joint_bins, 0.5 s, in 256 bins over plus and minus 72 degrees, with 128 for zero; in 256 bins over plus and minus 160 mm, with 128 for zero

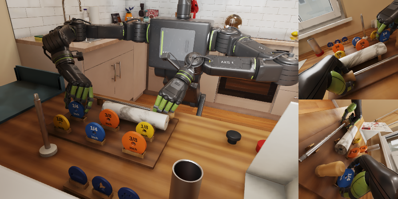R joints 93 45 -92 78 117 -56 -72, 594 -185 54, 37 0 -93, 0 100 1, 36, tips 14 12 124, 16 82 125, 6 44 65, -10 41 58, -21 41 53. L joints 82 43 -91 127 31 -68 101, 473 46 30, 20 -36 -91, -98 0 -21, 5, tips 15 -32 124, 16 -59 125, 6 -43 66, -10 -42 57, -21 -40 53. Torso joints 329. Camera 1047 240 378, -84 -32 -44, -38 93 4

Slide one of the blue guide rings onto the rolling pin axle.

141 127 124 136 118 135 158 55 128 128 128 128 128 128 128 129 127 127 130 127 128 128 128 132 128 131 129 135 125 126 0 128 128 128 128 128 128 128 128 127 128 126 127 128 127 127 126
